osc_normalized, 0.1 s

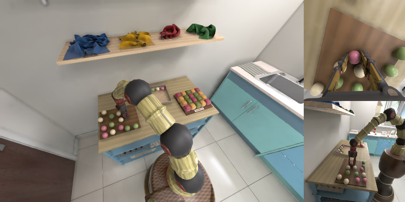R 631 267 897, -1 0 -100, -90 -43 1, 43. Base. Camera 53 173 1742, 61 -19 -77, -29 -96 0

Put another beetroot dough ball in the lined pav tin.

[0.000, 0.001, 0.025, 0.000, 0.000, 0.000, 0.36, 0.000, 0.000, 0.000]
